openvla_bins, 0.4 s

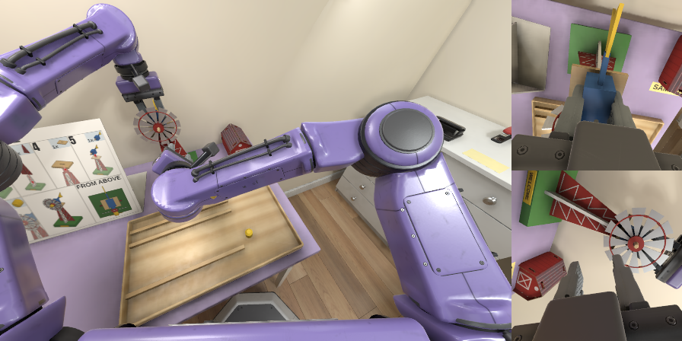R -213 -44 468, -39 -42 82, -64 -51 -57, 40. L -303 -158 525, 1 67 74, 91 -31 28, 33. Base. Camera 515, 0 -67 -74

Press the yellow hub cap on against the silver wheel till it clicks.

162 160 126 76 145 112 108 128 128 128 128 128 128 63 128 128 128
